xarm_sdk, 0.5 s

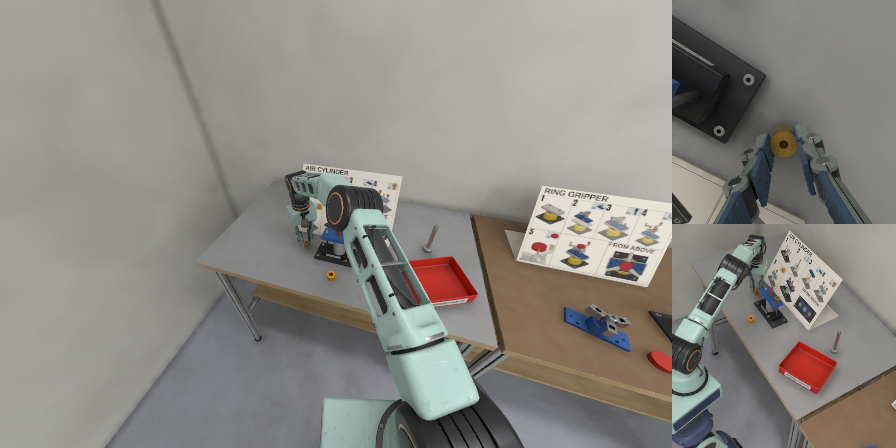R 645 285 46, 0 -1 -100, -54 84 -1, 25. Base. Camera 4 138 716, 75 3 -67, 4 -100 0
arm.set_servo_cartesian([645.1, 285.1, 45.7, -179.3, -0.3, -147.6])
arm.set_gripper_position(151)
base.move(0.0, 0.0, 0.0)

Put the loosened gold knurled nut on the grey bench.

arm.set_servo_cartesian([645.0, 285.0, 39.7, -179.3, -0.3, -147.4])
arm.set_gripper_position(127)
base.move(-0.1, 0.0, 0.0)
